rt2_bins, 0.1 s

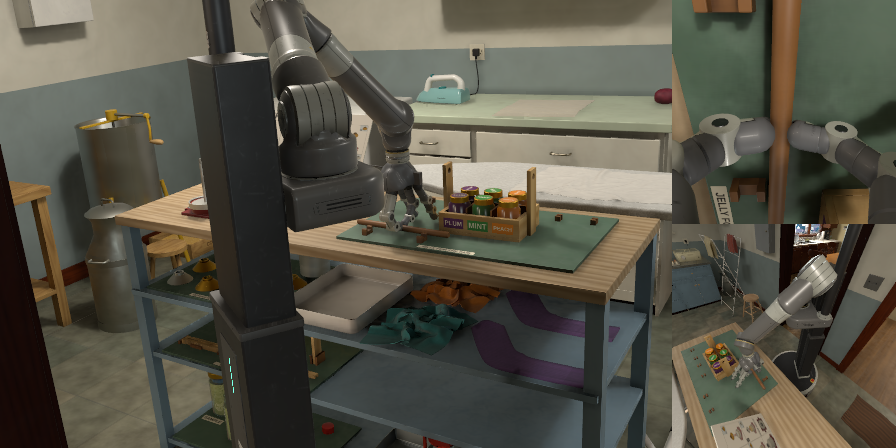R 398 328 26, 0 0 -100, 87 50 0, 8, tips 0 -19 158, 30 112 167, 0 13 160, -30 112 167. Base. Camera -437 -1302 645, 35 88 -31, 92 -40 -8

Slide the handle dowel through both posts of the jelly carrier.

0 128 128 133 128 128 128 255 128 128 128 128 128 128 128 128 128 128 126 129 128 128 128
